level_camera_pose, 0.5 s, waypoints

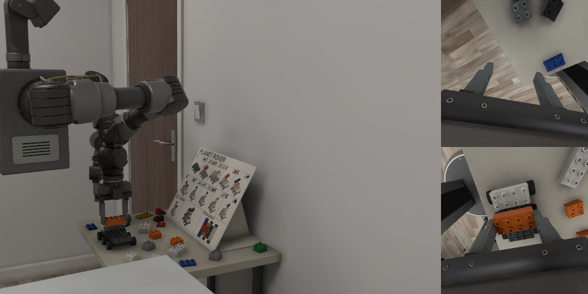R -345 494 1502, 0 100 0, 86 0 51, 63. L -440 479 1732, 0 100 0, -23 0 -97, 71. Base. Camera 571, 0 16 99, 100 -1 0
R414624626500600500586500551063 L390620683500600500477500403071 B500500500

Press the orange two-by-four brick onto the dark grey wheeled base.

R414626626500600500586500551052 B501500500
